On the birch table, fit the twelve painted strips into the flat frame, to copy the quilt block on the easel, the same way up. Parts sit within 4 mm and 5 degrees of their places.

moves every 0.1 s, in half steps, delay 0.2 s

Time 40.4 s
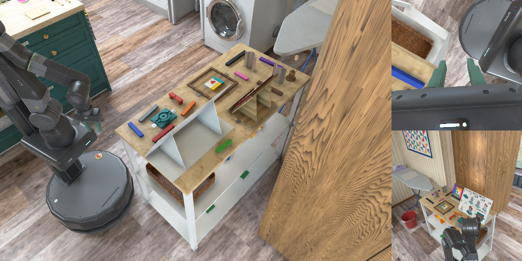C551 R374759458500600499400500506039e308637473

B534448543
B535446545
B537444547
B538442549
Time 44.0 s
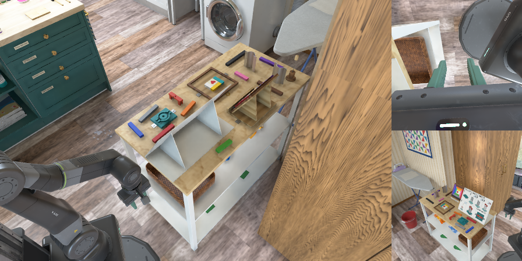C551 R441759369500600500433500426039e388637327

B533450550
B535447553
B536445555
B538443556
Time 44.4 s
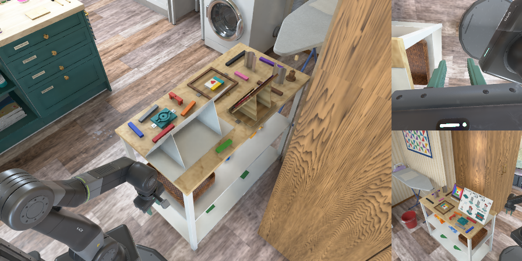C551 R456759363500600500445500416039e410637314

B539442558
B540441559
B540440560
B540440561
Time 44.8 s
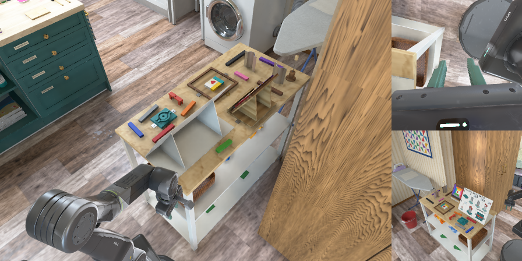C551 R477759360500600500463500407039e438637303

B541439561
B541439561
B541439561
B541440561
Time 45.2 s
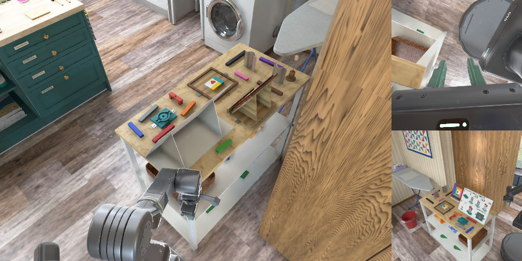C551 R496759360500600500481500402039e469637297

B540440560
B539441559
B538443557
B537445555
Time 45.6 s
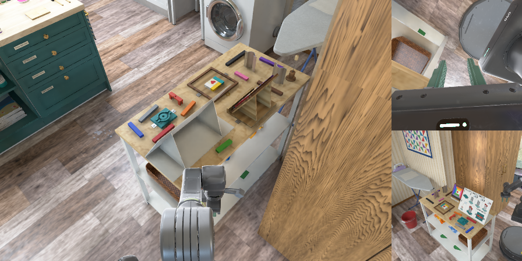C551 R513759364500600500497500400039e500637298

B536446554
B534448552
B533450549
B531453547
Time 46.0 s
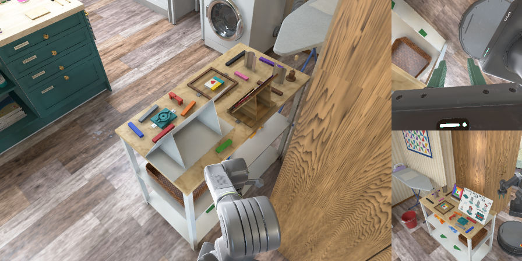C551 R531759371500600500516500401039e527637303

B529456544
B526459541
B524462537
B522465534
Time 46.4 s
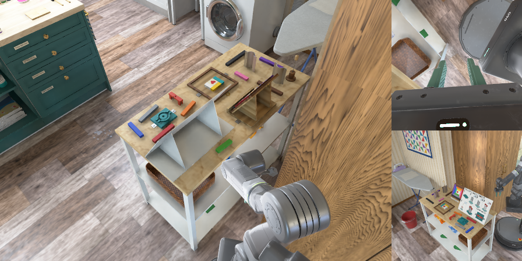C551 R542759378500600500527500404039e549637310

B520469531
B517473527
B514477523
B512481519
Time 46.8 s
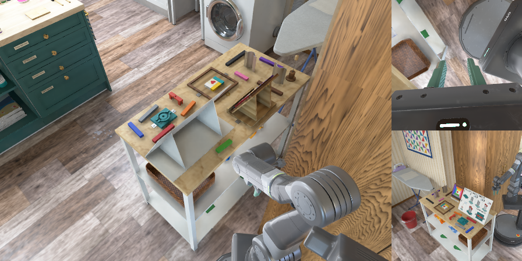C551 R550759384500600500537500407039e563637317

B510485515
B507488511
B504493506
hold
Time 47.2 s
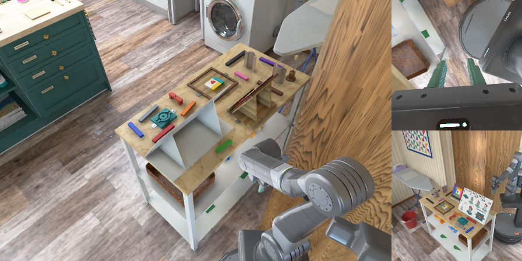C551 R553759387500600500541500409039e570637322

hold
hold
hold
hold
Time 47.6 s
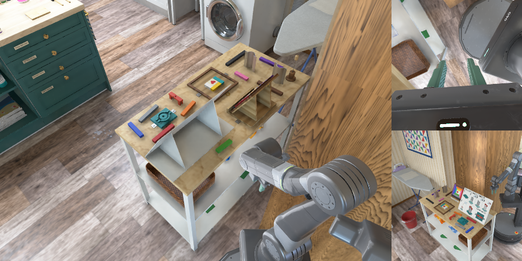C551 R553759387500600500541500409039e571637322

R495500511500498500500
R489502524500496500500
R484504537500494500500
R476504549500492500500
R470504562500490500500
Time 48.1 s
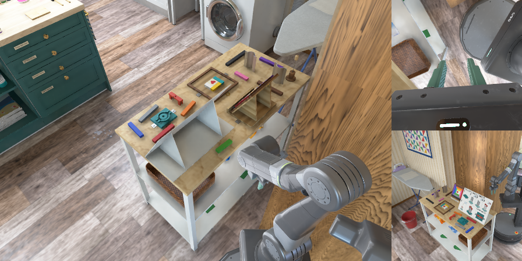C551 R551759393500600500545500410039e568637327

R466504573500490500500
R462506582500490500500
R458508589500490500500
R457508591502490501500
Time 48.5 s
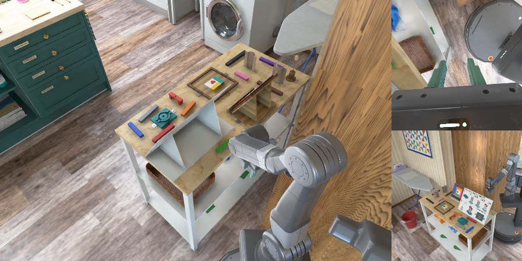C551 R544760408501600499551499414039e560638343

R458506589502490501500
R459504588502492501500
R460506586500492500500
R464508579500490500500
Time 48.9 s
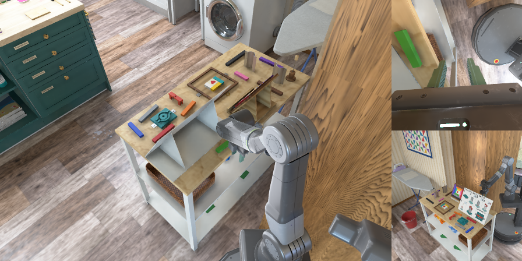C551 R533762430500600500557499418039e551643360

R468508570502490501500
R474508557502490501500
R478510545502490501500
R485512531502494501500
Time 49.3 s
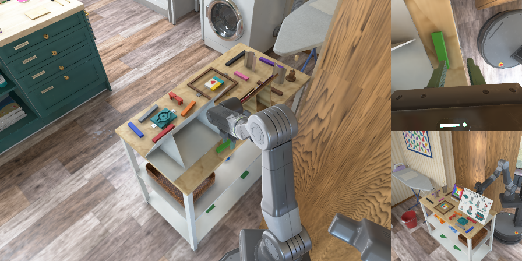C551 R526764445501600499563499423039e545649373

R492512516500496500500
R497508508
hold
R501498498502500501500
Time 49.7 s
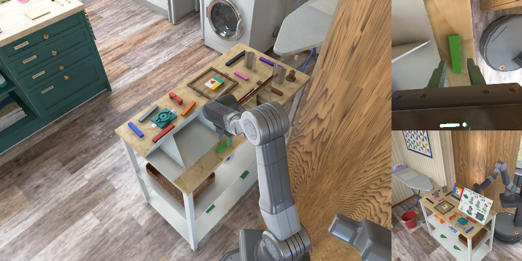C551 R524767449501600499566499425039e542652378

hold
R502500497
R500510496
R500522496
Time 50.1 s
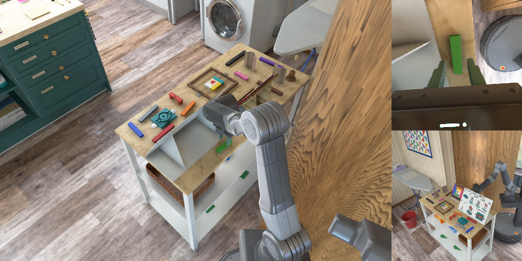C551 R524767449500600500566500425039e542652377

R499530497
R501530498
R501524498
R501516498
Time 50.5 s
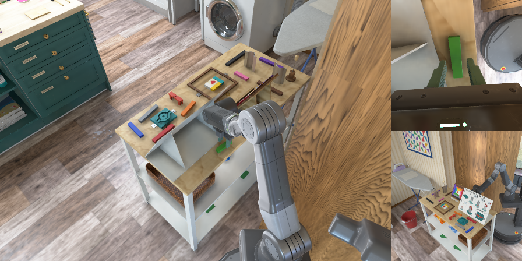C551 R524773449500600500566500425039e541654380

R501506498
hold
hold
hold
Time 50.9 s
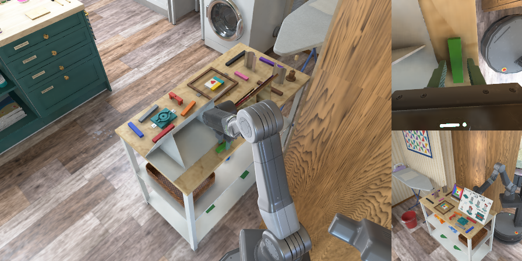C551 R524775449500600500566500425039e540655381

R502498497
R503496495
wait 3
R500500500
R499502502
hold
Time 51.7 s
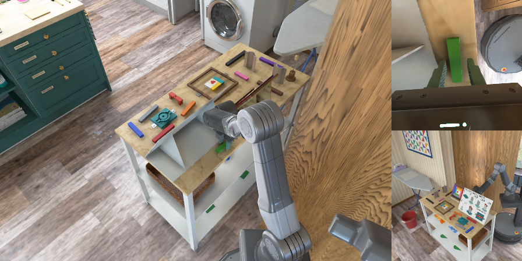C551 R524775449500600500566500425039e540655381

hold
hold
R501500498500500500478
hold
hold
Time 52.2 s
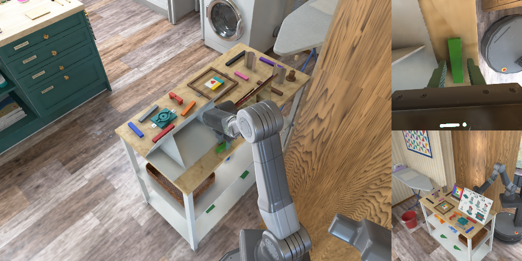C551 R524776449500600500566500425039e540655382

hold
hold
hold
hold
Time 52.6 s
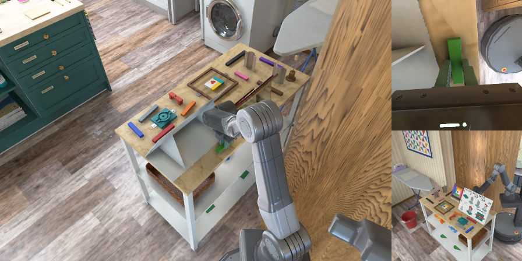C551 R524776449500600500566500425021e540655382

R501498498500500500494
R501490498
R501478498
R504464493502498501500
R507452488502494501500
R514450471500484500500
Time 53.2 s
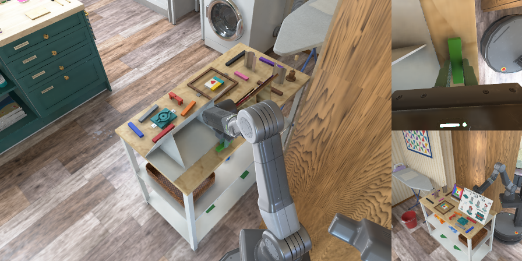C551 R524770448500600500567500425021e541653379

R525454449498468499500
R534464432498454499500
R539476420500446500500
R540484414500444500500
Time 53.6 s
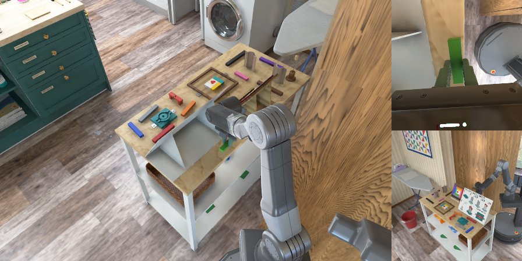C551 R529762439500600500581500442021e547647368

R542486411500444500500
R542488411498442499500
R541488412498442499500
R540488414498444499500
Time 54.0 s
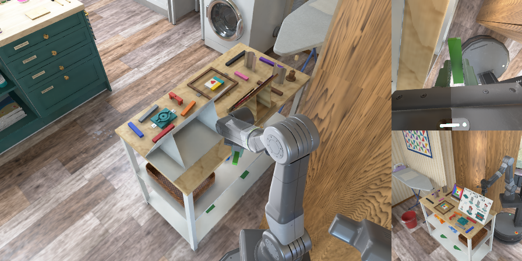C551 R538759419500600500598500482021e555640351

R541488417498444499500
R538490422500444500500
R533490429500442500500
R530492438498442499500
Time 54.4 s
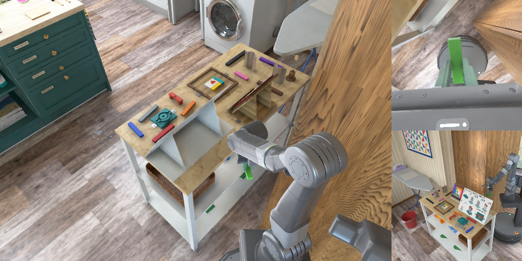C551 R547756399500600501595500531021e564637333

R524494451498444499500
R519496462498454499500
R514496471498468499500
R508496484500482500500
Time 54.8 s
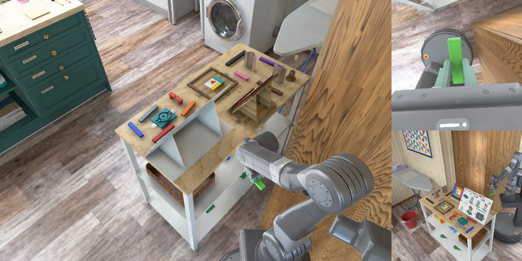C551 R552755390500600500578499562021e571637321

R504498493500492500500
hold
hold
R499500502
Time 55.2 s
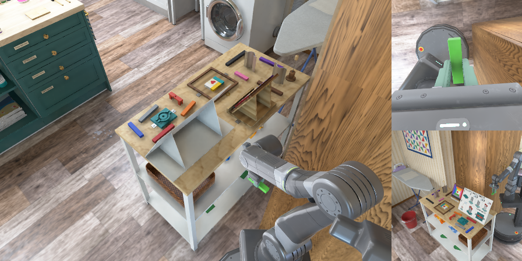C551 R553755388501600500573499569021e573638319

hold
R499502502
R498502503
hold
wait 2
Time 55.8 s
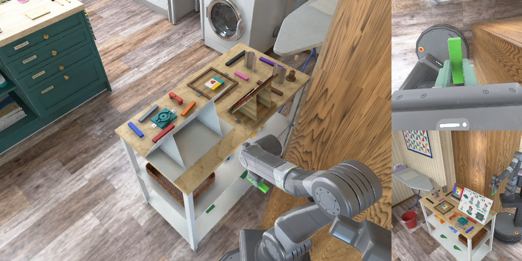C551 R553755388501600500573499569021e572638319

B500501499
B498504496
B495509492
B492515487
B489520482
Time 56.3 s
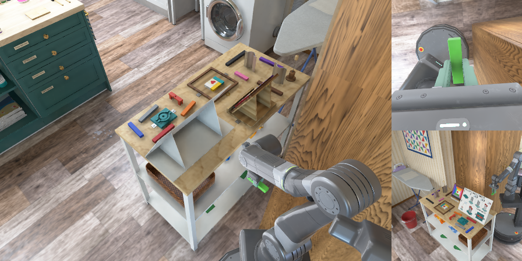C551 R553755388500600500573500568021e570638318

B487525478
B484530474
B482534470
B480538466
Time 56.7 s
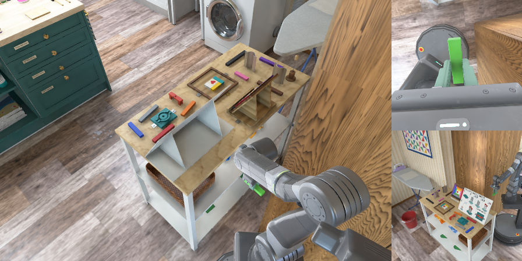C551 R547755384500600500577500564021e560638313

B479543462
B477547459
B475550456
B473553452
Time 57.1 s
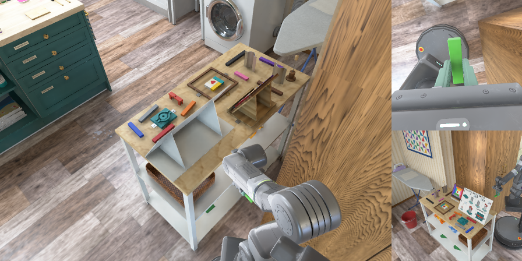C551 R537755377500600500584500555021e541638305

B472556450
B471559448
B470561446
B469563445
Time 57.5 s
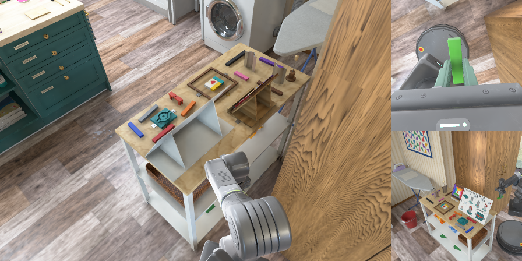C551 R520755369500600500592500540021e514638298

B469564444
B469565443
B469566442
B468566443
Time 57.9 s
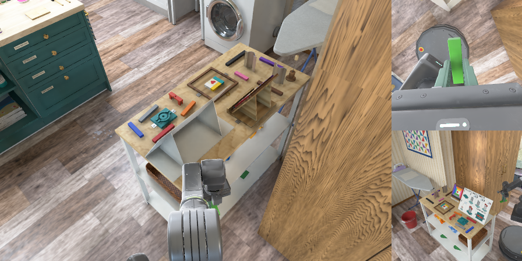C551 R501755365501600500597500523021e484638296

B468565443
B469563444
B470562445
B471560447
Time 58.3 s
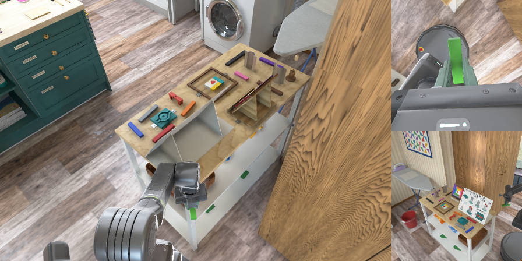C551 R481755364501600500600499506021e452638299

B471558448
B472556451
B474553454
B476550456
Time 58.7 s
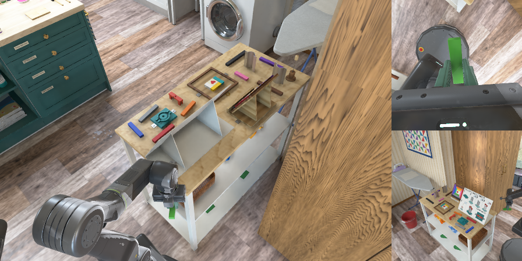C551 R466755365501600500600499492021e425638306

B477546459
B478542463
B481537467
B483533470
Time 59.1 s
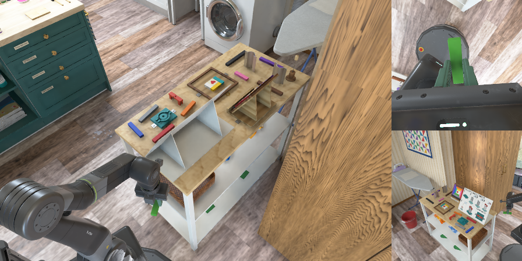C551 R450755369501600500597499478021e404638315

B485528474
B488523479
B490518484
B493514488
